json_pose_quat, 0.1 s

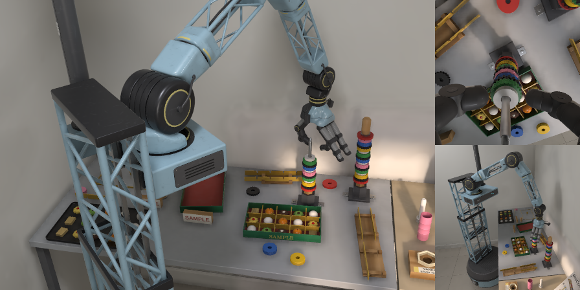R 730 161 1004, -1 0 -100, 23 -97 0, 41, tips 0 -33 158, 30 115 165, 0 31 160, -30 124 157. Base. Camera -409 -1048 2009, 44 74 -51, 84 -54 -6
{"arm": {"position": [0.730, 0.161, 1.004], "rotation": [0.000, 0.993, 0.114, -0.004], "gripper": 0.041, "thumb": [0.000, -0.033, 0.158], "index": [0.030, 0.115, 0.165], "middle": [0.000, 0.031, 0.160], "ring": [-0.030, 0.124, 0.157]}, "base": [0.000, 0.000, 0.000]}

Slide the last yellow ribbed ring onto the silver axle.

{"arm": {"position": [0.730, 0.161, 1.003], "gripper": 0.043, "thumb": [0.000, -0.036, 0.161], "index": [0.030, 0.122, 0.160], "middle": [0.000, 0.034, 0.163], "ring": [-0.030, 0.124, 0.158]}}
